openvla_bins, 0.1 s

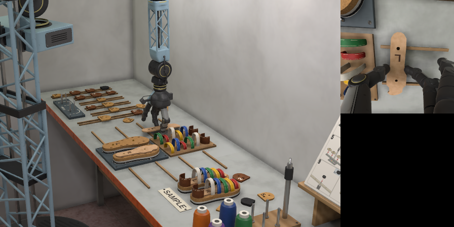R -50 56 2565, -1 93 37, -48 -33 81, 36, tips 0 -31 176, 30 108 169, 0 28 178, -30 109 169. Base. Camera 1020, 1 -93 -36

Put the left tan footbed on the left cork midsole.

121 124 116 130 129 126 36 128 126 129 128 126 129 128 132 129 128 128 128 128 128 128
